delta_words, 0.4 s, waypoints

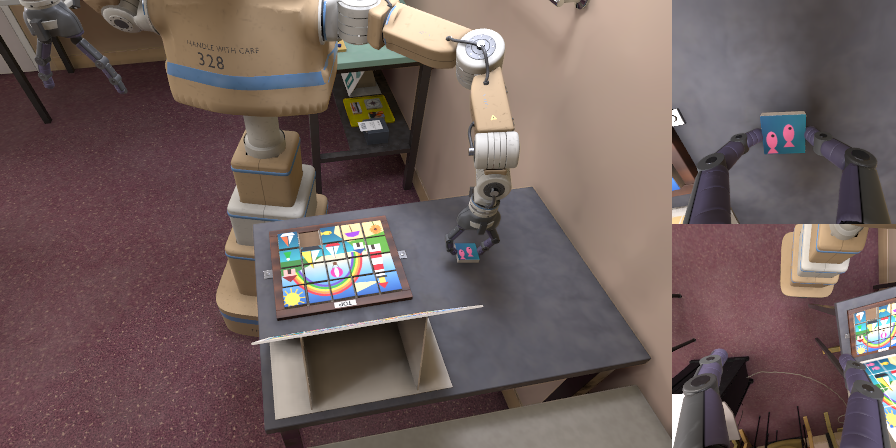R -484 426 731, 0 100 0, 99 0 -14, 126, tips 0 -74 146, 0 74 147. L 311 820 630, 0 100 0, 100 0 0, 45, tips 0 31 146, 0 -31 146. Base. Camera 860, -1 75 66, 100 1 0

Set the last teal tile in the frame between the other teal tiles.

R right 0 tipaway 0 L left 98 up 17 away 19 cw 20 tipleft 1 close 14t500488497i500517496 B500500500
